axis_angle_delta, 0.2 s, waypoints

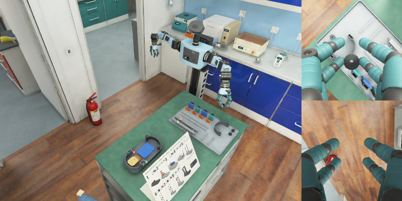R 251 -403 174, 0 0 -100, 26 97 0, 37, tips 19 -26 131, 19 27 131, -19 27 131, -19 -27 131. L 586 636 283, 35 36 -87, 71 -71 0, 20, tips 18 18 131, 19 -18 131, -19 -20 132, -19 19 132. Base. Camera 1749 995 1314, -53 -52 -67, -69 72 -1

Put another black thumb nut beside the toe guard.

right position: 0.1 0.1 0.0; rotation: -0.93 0.35 0.13 0.2; gripper: 3.7; thumb: 0.0 -0.1 0.0; index: 0.0 0.0 0.0; middle: 0.0 0.0 0.0; ring: 0.0 0.0 0.0
left position: 0.1 0.1 -0.2; rotation: -0.93 0.34 0.12 0.2; gripper: 2.0; thumb: 0.0 0.0 0.0; index: 0.0 0.0 0.0; middle: 0.0 0.8 -0.3; ring: 0.0 -0.8 -0.3
base: -0.8 -3.7 0.1
